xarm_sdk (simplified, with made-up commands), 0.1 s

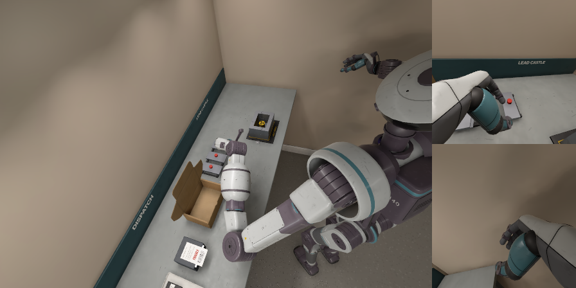R 611 -427 367, 71 45 -54, 53 -85 1, 43, tips 22 26 153, 34 90 154, 9 89 155. L 627 350 138, 42 -40 -81, -67 -74 2, 22, tips 22 -28 153, 22 -87 155, 9 -54 93. Base. Camera -195 592 1204, 62 -13 -77, -39 -90 -17
right.set_servo_cartesian([611.3, -426.8, 366.6, 179.4, -57.3, 32.8])
right.set_gripper_position(306)
right.move_thumb(21.7, 26.1, 152.8)
right.move_index(34.0, 89.8, 154.1)
right.move_middle(9.4, 88.8, 154.8)
left.set_servo_cartesian([627.5, 350.1, 137.7, 178.5, -35.5, -41.4])
left.set_gripper_position(156)
left.move_thumb(21.8, -28.4, 153.4)
left.move_index(22.3, -86.8, 154.8)
left.move_middle(8.6, -54.4, 92.7)
base.move(0.0, 0.0, 0.0)

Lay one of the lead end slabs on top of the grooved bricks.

right.set_servo_cartesian([611.4, -426.7, 366.5, 179.4, -57.3, 32.8])
right.set_gripper_position(307)
right.move_thumb(21.7, 26.2, 152.8)
right.move_index(34.1, 89.7, 154.1)
left.set_servo_cartesian([617.5, 373.2, 134.3, 179.2, -38.7, -32.3])
left.move_thumb(22.0, -28.5, 153.4)
left.move_index(22.5, -87.3, 155.4)
base.move(0.0, 0.1, 0.0)
